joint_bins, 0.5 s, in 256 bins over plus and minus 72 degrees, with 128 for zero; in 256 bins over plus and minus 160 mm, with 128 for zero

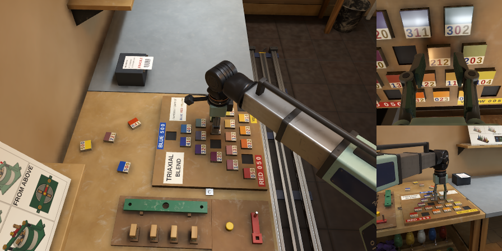R joints 45 89 105 105 0 -89 -45, 520 -477 50, 0 0 -100, -1 -100 0, 42. Torso joints 648. Base. Camera 594 131 842, 2 -60 -80, -100 -4 0

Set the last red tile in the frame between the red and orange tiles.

120 129 158 158 128 126 165 122 128 128 128 128
